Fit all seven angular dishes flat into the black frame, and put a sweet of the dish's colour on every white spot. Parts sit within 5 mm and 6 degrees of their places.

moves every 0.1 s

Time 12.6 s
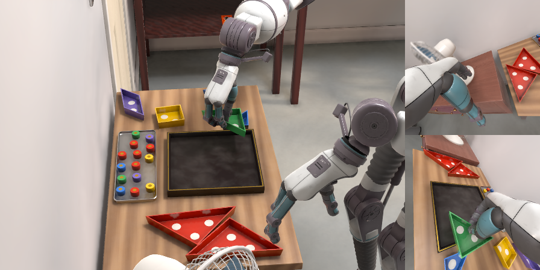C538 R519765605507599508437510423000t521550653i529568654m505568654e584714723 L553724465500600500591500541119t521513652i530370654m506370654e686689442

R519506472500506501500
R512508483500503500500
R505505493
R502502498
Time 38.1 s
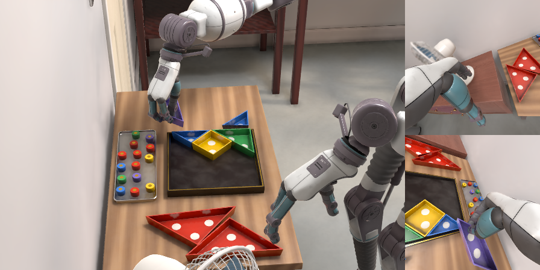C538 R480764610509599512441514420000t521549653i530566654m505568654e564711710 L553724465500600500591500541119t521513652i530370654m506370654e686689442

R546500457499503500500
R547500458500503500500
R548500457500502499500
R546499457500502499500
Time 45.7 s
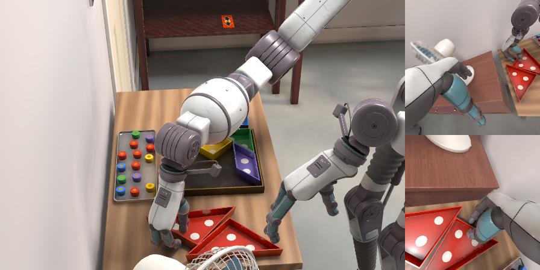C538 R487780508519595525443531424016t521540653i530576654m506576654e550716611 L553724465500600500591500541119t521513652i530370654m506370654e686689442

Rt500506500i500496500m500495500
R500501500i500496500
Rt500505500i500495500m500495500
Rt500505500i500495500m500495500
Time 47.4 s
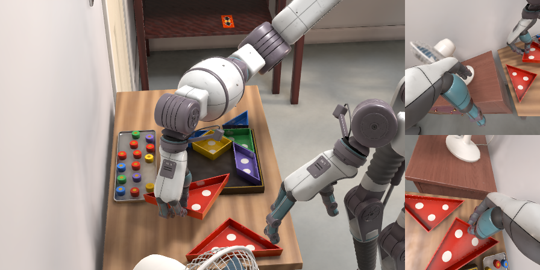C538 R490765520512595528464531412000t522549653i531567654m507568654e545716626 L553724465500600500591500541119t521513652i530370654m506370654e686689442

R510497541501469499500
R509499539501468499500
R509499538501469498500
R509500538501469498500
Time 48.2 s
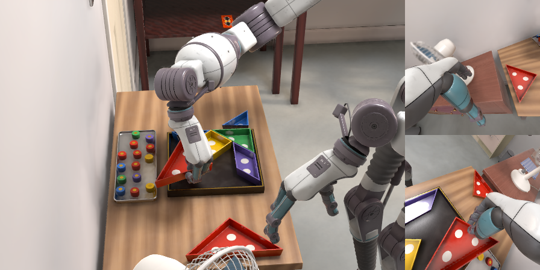C538 R496765553484595527547531417000t522549653i531567654m507568654e542714655 L553724465500600500591500541119t521513652i530370654m506370654e686689442

R509502544501475499500
R508504540501481499500
R506506530501488499500
R504507519501493499500
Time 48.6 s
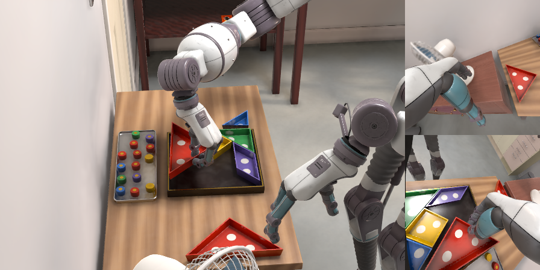C538 R499766569478595521569531434000t522549653i531567654m507568654e543712668 L553724465500600500591500541119t521513652i530370654m506370654e686689442

R502505509
hold
hold
hold
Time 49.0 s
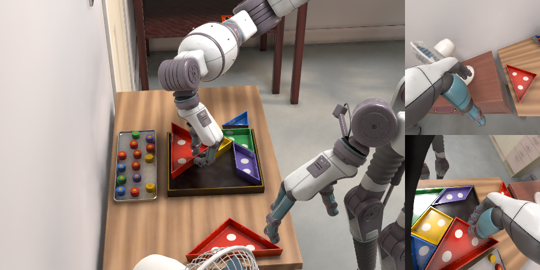C538 R500768571478595521571531436000t522549653i531567654m507568654e543712670 L553724465500600500591500541119t521513652i530370654m506370654e686689442

R498502499
R497505498501499501500
R497507498
R499509499
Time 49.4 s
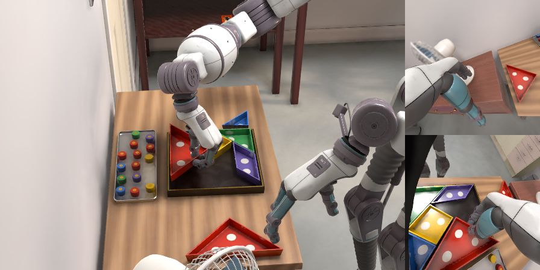C538 R499770571477595521571531437000t522549653i531567654m507568654e543713669 L553724465500600500591500541119t521513652i530370654m506370654e686689442

R501509501
R502509501
R502508501
R501508500
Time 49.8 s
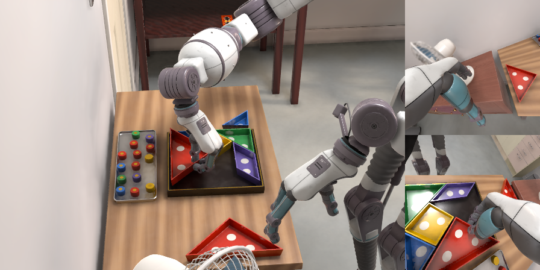C538 R499774571477595521571531437000t522549653i531567654m507568654e544714669 L553724465500600500591500541119t521513652i530370654m506370654e686689442

R500508501
R499507501
R500505501
hold
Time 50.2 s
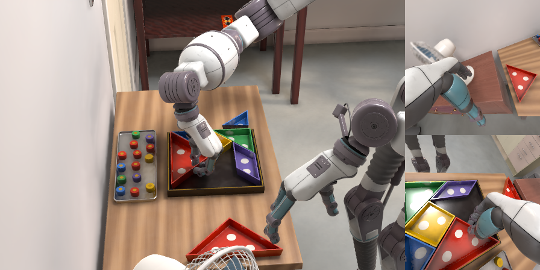C538 R499777571477595521571531437000t522549653i531567654m507568654e545715668 L553724465500600500591500541119t521513652i530370654m506370654e686689442

R500500500
hold
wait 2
R500500500499500500500t501512496i499493497m500495498
R500501500t500499500i500499500m500499500
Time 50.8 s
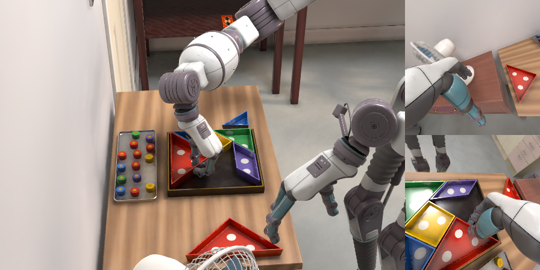C538 R499777571477595521571531437000t522548653i531567654m507568655e545715669 L553724465500600500591500541119t521513652i530370654m506370654e686689442

Ri500501500m500501500
hold
R500499500t500500499i500501500m500501500
R500498500i500501500m500502500
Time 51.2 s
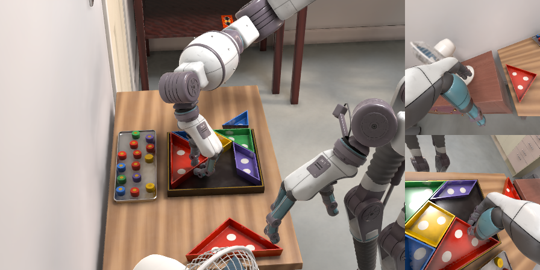C538 R499777571477595520571531437003t522546653i531569655m507569655e545715669 L553724465500600500591500541119t521513652i530370654m506370654e686689442

R500492500t500496500i500505500m500506500
R500484500t500493500i500508500m500506500
R501479502t500495500i499506500
R504479505501499499500
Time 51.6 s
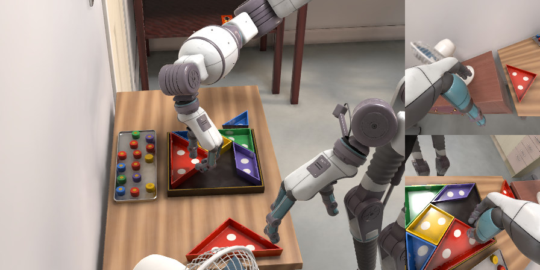C538 R500770572477595520571531437015t521540653i530576655m506575655e544713670 L553724465500600500591500541119t521513652i530370654m506370654e686689442

R511484516501497498500
R518489527500494498500
R525495540500489496500
R528497547499485494500
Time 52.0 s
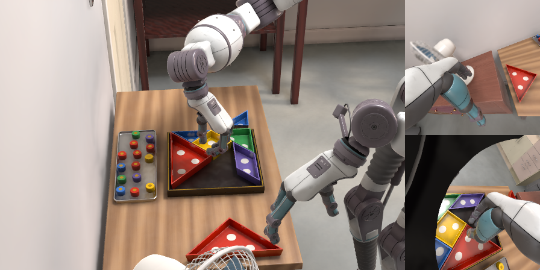C538 R508766584478596518579528446015t522540653i530576655m506576655e546711681 L553724465500600500591500541119t521513652i530370654m506370654e686689442

R529499550499482493500m499500499
R529500548499480492500
R529500547498479491500
R529500547498479491500
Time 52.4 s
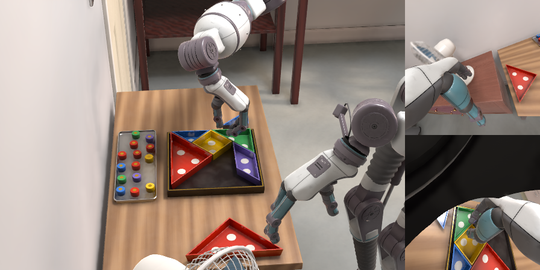C538 R521766604484598509594518471015t522540653i530576655m506575654e551707698 L553724465500600500591500541119t521513652i530370654m506370654e687689442

R529501549498480492500
R530503549497482493500
R528506546497485494500
R524508539498489495500
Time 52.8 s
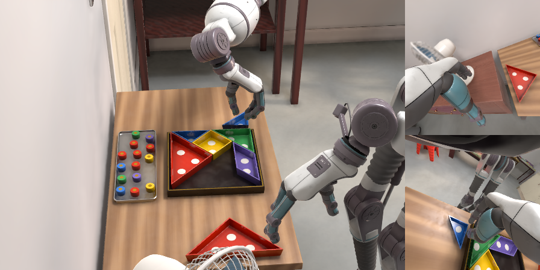C538 R533767623491600501599509494015t522540653i530576655m505575654e558700715 L553724465500600500591500541119t521513652i530370654m506370654e686689442

R516511527499493496500
R509512515500496497500
R504508506
R501503501
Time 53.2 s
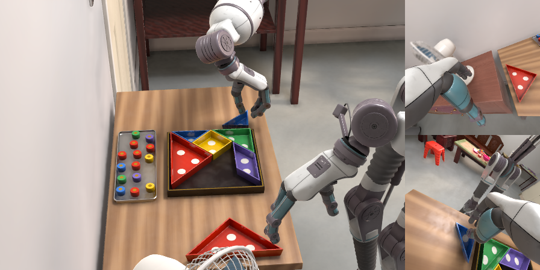C538 R537771629494600500600506499015t522540653i530576655m505575654e562697721 L553724465500600500591500541119t521513652i530370654m506370654e686689442

hold
hold
R500504499
R501508499
R501513499
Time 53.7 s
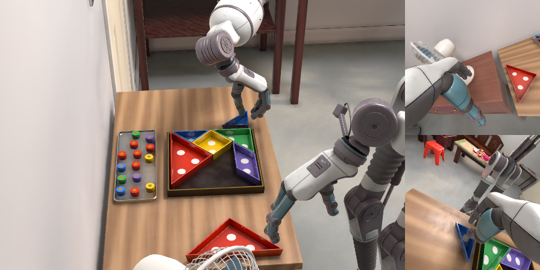C538 R537773629494600501600506499015t522540653i530576655m505575654e562698720 L553724465500600500591500541119t521513652i530370654m506370654e686689442

R500516500499501501500
R500515500
R500511501500500500500
R500506500
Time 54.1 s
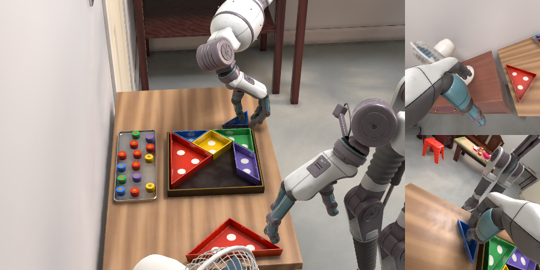C538 R537779629494600500600506498015t522540653i530576655m505575654e563700720 L553724465500600500591500541119t521513652i530370654m506370654e686689442

hold
hold
hold
Rt500502500i500497500m500497500
R500501500t500504500i500495500m500496500
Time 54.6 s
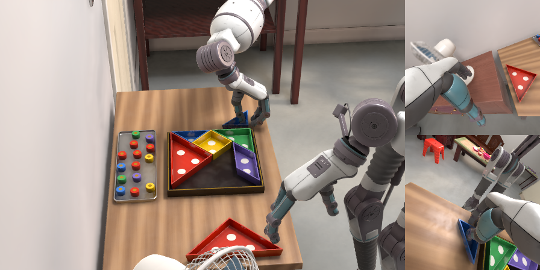C538 R537779629494600500600506498014t522541653i530576655m505575654e563701719 L553724465500600500591500541119t521513652i530370654m506370654e686689442

Ri500495500m500496500
Rt500504500i500495500m500496500
Rt500503500i500495500m500496500
Rt500503500i500495500m500496500
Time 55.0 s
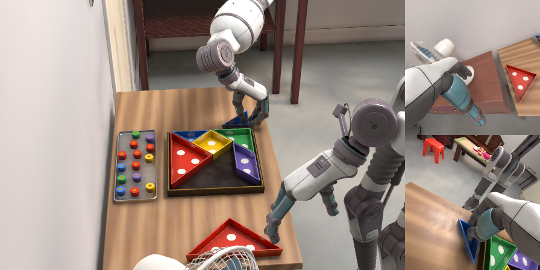C538 R537779629494600500600506498003t522545653i530569655m505569654e563701719 L553724465500600500591500541119t521513652i530370654m506370654e686689442

Rt499503500i500495500m500496500
Rt499500500i500499499m500501500
Rt501509497i500494497m501499499
R500500500t502518493i499489495m501495497
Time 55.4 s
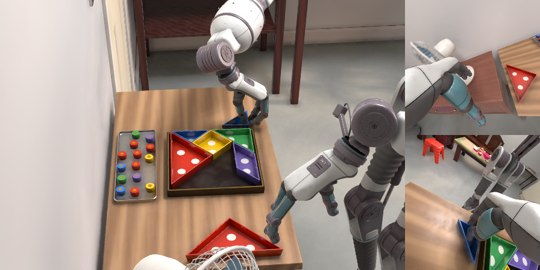C538 R537779629494600500600506498000t522547653i530566654m506568654e563701719 L553724465500600500591500541119t521513652i530370654m506370654e686689442

R500494500t503523491i499485494m501493497
R500487500
R499478499500502500500m500493497
R499473496500506500500
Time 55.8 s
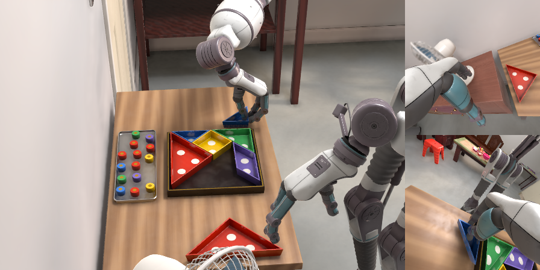C538 R537774629494600500600506497000t522548652i529565654m506567654e562699720 L553724465500600500591500541119t521513652i530370654m506370654e686689442

R495474487500514500500
R492480478500522500500
R489488473500528500500
R489493474499531500500e501503499
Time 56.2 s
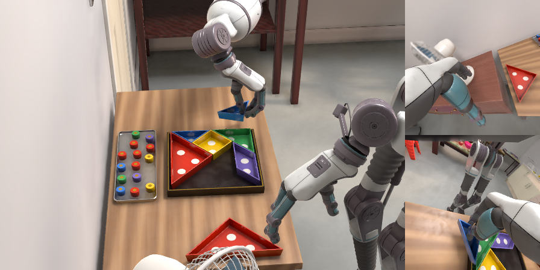C538 R534766621494600503595506469000t522548652i529565654m506567654e561699720 L553724465500600500591500541119t521513652i530370654m506370654e686689442

R489496476499531500500
R490497478499531500500
R491498478499532500500
R492500479499532501500
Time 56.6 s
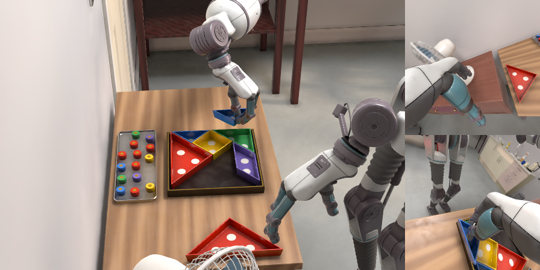C538 R530764611497600505571506430000t522548652i529565654m506567654e563701720 L553724465500600500591500541119t521513652i530370654m506370654e686689442

R492500479499532501500
R491500480499532501500
R491500480499532501500
R492501480499531501500
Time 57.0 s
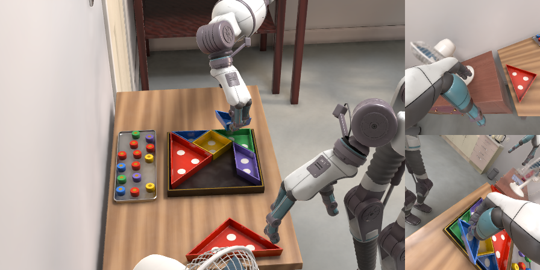C538 R526764603499600507532507405000t522548652i529565654m506567654e567703721 L553724465500600500591500541119t521513652i530370654m506370654e686689442

R492500479499531501500
R491500479499532501500
R491500478499532501500
R491501477500531501500
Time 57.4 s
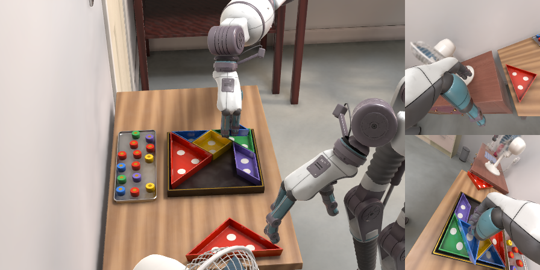C538 R523764594502600506487507401000t522548652i529565654m506567654e570709718 L553724465500600500591500541119t521513652i530370654m506370654e686689442

R490501476500531501500
R489502474500531502500
R489503474500527502500
R490504475500522501500
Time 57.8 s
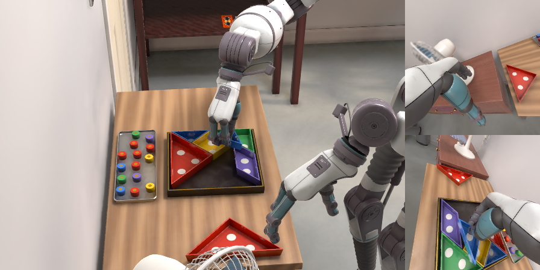C538 R518765583505600505447507416000t522548652i529565654m506567654e574722706 L553724465500600500591500541119t521513652i530370654m506370654e686689442

R492505480501516501500
R494507486501510501500
R497505493
R500502498500501501500
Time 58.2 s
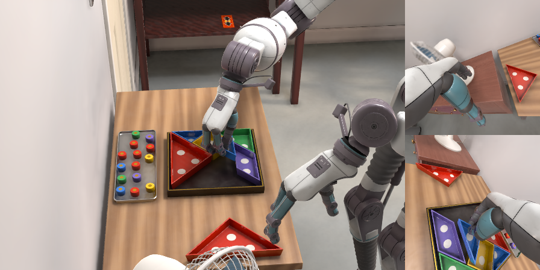C538 R516767577505600505434507426000t522548652i529565654m506567654e575728697 L553724465500600500591500541119t521513652i530370654m506370654e686689442

hold
hold
R499503498500502501500
R499507497500503501500
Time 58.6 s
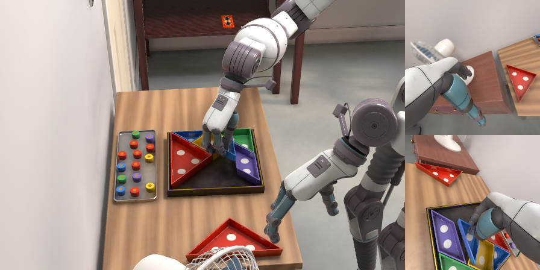C538 R516768576504600504433506426000t522548652i529565654m506567654e576729697 L553724465500600500591500541119t521513652i530370654m506370654e686689442

R500510498
R500510499
R500509500
R500509500
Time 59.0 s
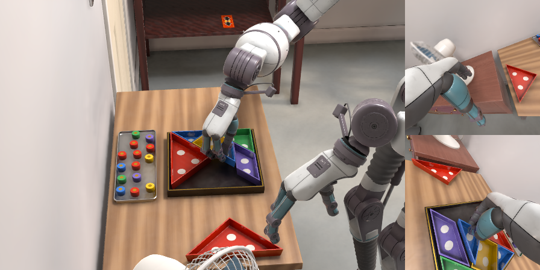C538 R516772576504600505432506427000t522548652i529565654m506567654e577730696 L553724465500600500591500541119t521513652i530370654m506370654e686689442

R500508500
R500509500
R501509502
R501508504
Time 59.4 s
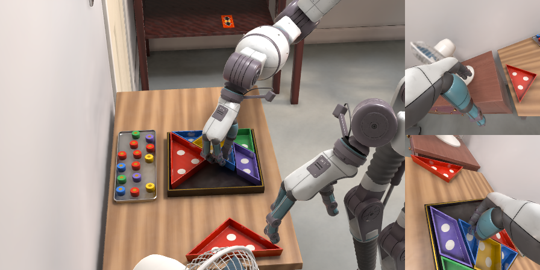C538 R516776576504600504432506427000t522548652i529565654m506567654e579731696 L553724465500600500591500541119t521513652i530370654m506370654e686689442

R501505503
R500502501
hold
hold
R500501500t503516494i500489496m500495498
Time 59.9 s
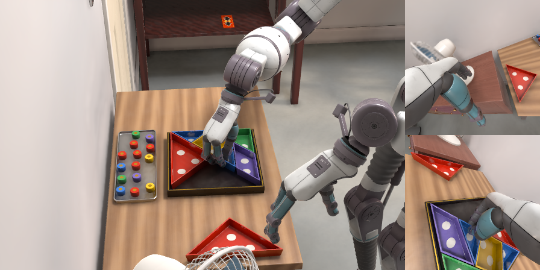C538 R516777577504600504432506427000t522548652i530565654m506567654e579731697 L553724465500600500591500541119t521513652i530370654m506370654e686689442

Rt501506498i500496498m500498499
Rt500499500i499500500m500501500
Ri499501500
Ri500501500m500501500
R500499500t500499500m500501500
R500493500t500497500i500503500m500503500
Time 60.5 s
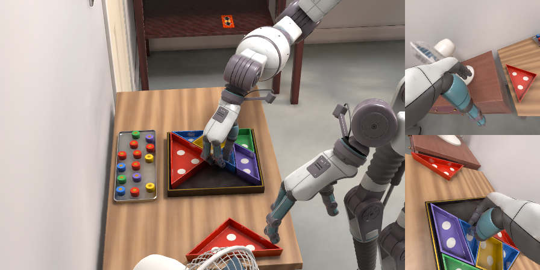C538 R516777577504600505432506427003t521546653i529568655m506569654e579731697 L553724465500600500591500541119t521513652i530370654m506370654e686689442

R500485500t500493500i500509500m500507500
R500479497i500508500m500506500
R500478493501499499500t500497500i500505500
R501483480501497499500
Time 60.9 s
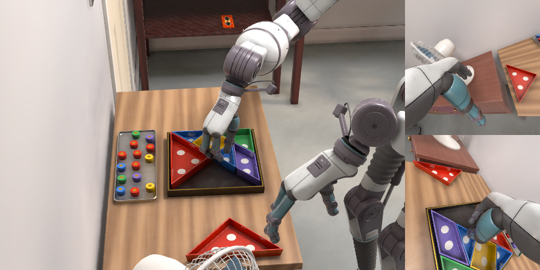C538 R516768575504600505432507427015t521540653i529576654m506575654e576730696 L553724465500600500591500541119t521513652i530370654m506370654e686689442

R502489466501494500500
R504496452502490500500
R504497443503486500500
R504498439503483499500
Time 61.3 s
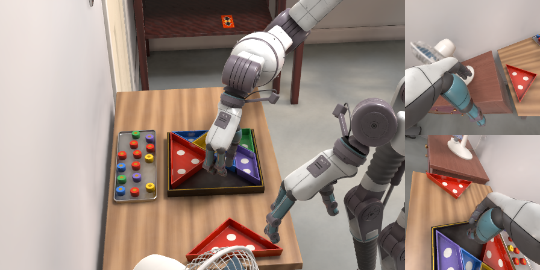C538 R517767554503600509445509417015t521540653i529576654m506575654e568732679 L553724465500600500591500541119t521513652i530370654m506370654e686689442

R504499440504481499500
R504499441504479499500
R504499442503479499500
R504500442503479499500
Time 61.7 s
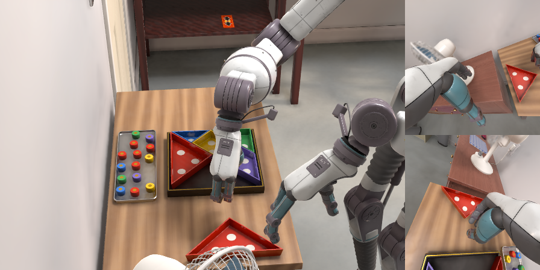C538 R519766530501599516473516405015t521540653i529576654m506575654e557729655 L553724465500600499591500541119t521513652i530370654m506370654e686689442

R505500441503479498500
R505500440503481498500
R504501440503483498500
R504505446502486498500
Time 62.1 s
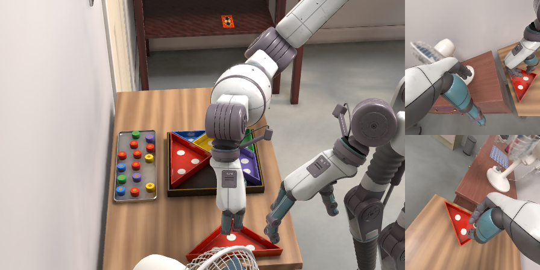C538 R521767505499598522500522402015t521540653i529576654m506575654e551722628 L553724465500600500591500541119t521513652i530370654m506370654e686689442

R504506455501490499500
R503510470500495500500
R501510483499498500500
R500507494499499500500
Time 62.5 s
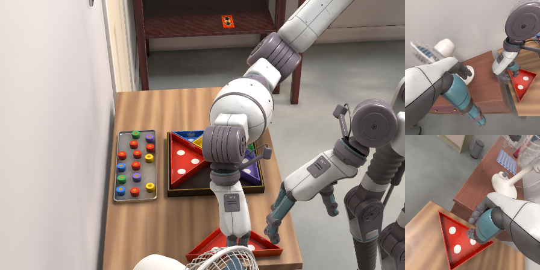C538 R522771493499597522508522403015t521540653i529576654m506576654e551718613 L553724465500600500591500541119t521513652i530370654m506370654e686689442

R500502499
hold
hold
R500504500
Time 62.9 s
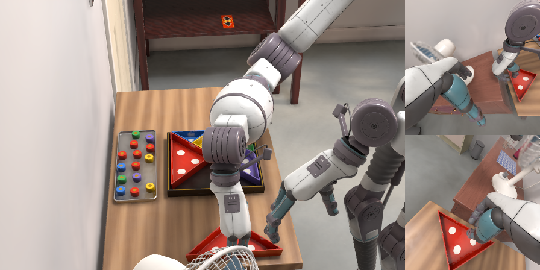C538 R522771493498598522508522403015t521540653i529576654m506576654e551718613 L553724465500600500591500541119t521513652i530370654m506370654e686689442

R500508500
R500513500
R500514500
R500513500
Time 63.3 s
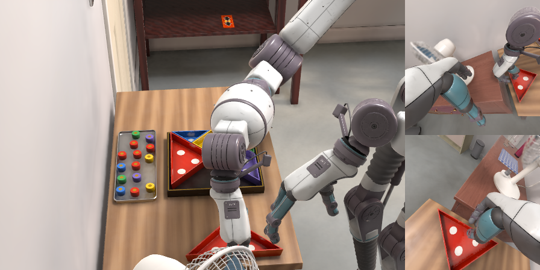C538 R522777493499598522508522403015t521540653i529576654m506576654e553719612 L553724465500600500591500541119t521513652i530370654m506370654e686689442

R500510501
R500506500
hold
R500500500
hold
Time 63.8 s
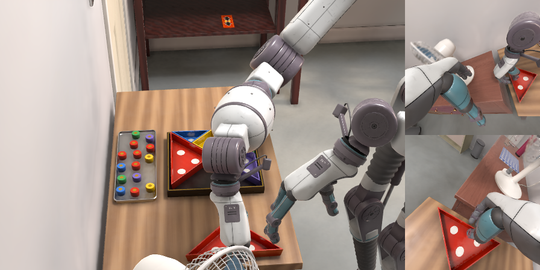C538 R522779493498598522508522403015t521540653i529576654m506576654e553720612 L553724465500600500591500541119t521513652i530370654m506370654e686689442

Ri501499500m500499500
R500501500t500503500i501496500m500496500
Ri500496500
R500501500i500495500m500496500
Rt500503500i500495500m500496500
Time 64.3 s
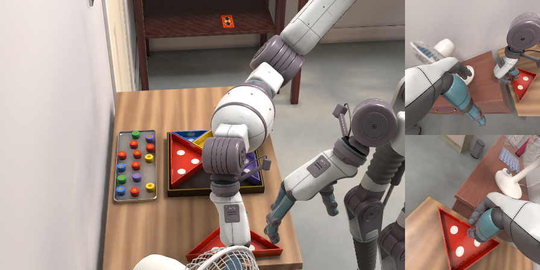C538 R522779493498598522508522403009t522543653i530572655m506571654e553720612 L553724465500600500591500541119t521513652i530370654m506370654e686689442

Ri500495500m500496500
Rt500503501i500495500m500496500
Rt500503501i500499500m500495500
Rt500504500
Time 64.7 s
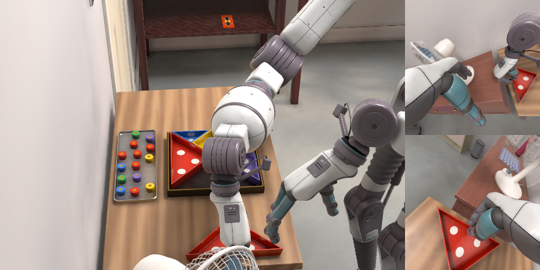C538 R522779493498598522508522403001t522545654i530567655m506567655e553720612 L553724465500600500591500541119t521513652i530370654m506370654e686689442

Rt500505498i500496498m500499499
Rt501514494i499489496m501497497
R500495500t502522491i499485494m501494496
R500488500t503523491i499485494m501493496
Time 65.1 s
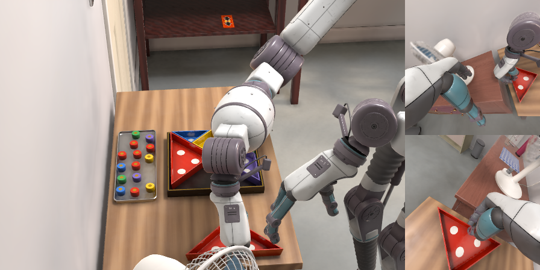C538 R522779493498598522508522403000t522547653i530565654m506566654e553720613 L553724465500600500591500541119t521513652i530370654m506370654e686689442

R499477501m500493497
R499471505
R497471518500501499500
R495477532
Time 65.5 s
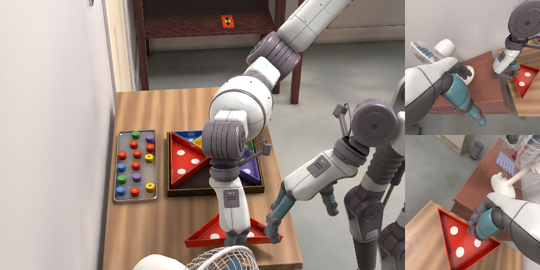C538 R521768496498598521507521403000t522547653i530565654m506566654e550719616 L553724465500600500591500541119t521513652i530370654m506370654e686689442

R491486547
R489491557501501500500
R489497563
R489499563
